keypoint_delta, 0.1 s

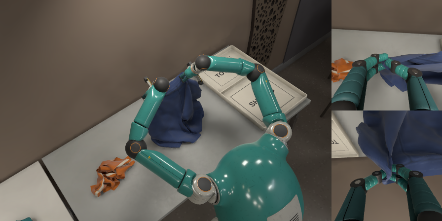R 18 1225 1232, -34 83 45, -79 0 -61, 0, tips 0 -6 142, 12 8 145, -12 8 145. L -172 1227 1104, -33 83 45, 80 -1 61, 0, tips 0 4 142, 12 -5 144, -12 -7 144. Base. Camera 2367, -6 77 63, 100 7 0

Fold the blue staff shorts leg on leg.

R508477489494491510494491510t500519489i500484492m500483492 L507477488493492510493492510t500481489i500514493m500515493 B500500500
